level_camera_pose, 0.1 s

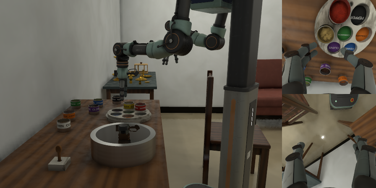R 202 140 1679, 0 100 0, -63 0 -78, 126, tips 0 -75 146, 12 74 147, -12 74 147. L -95 275 1238, -1 100 1, 1 1 -100, 62, tips 0 40 145, 12 -39 146, -12 -39 147. Base. Camera 373, 0 21 98, 100 1 0
R551535670500600500437500422126t500500500i500500500m500500500 L476569559499600501501501400062t500500500i500500500m500500500 B500500500

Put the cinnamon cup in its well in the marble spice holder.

R550535670 L466569555500600500501500400062i500499500m500499500
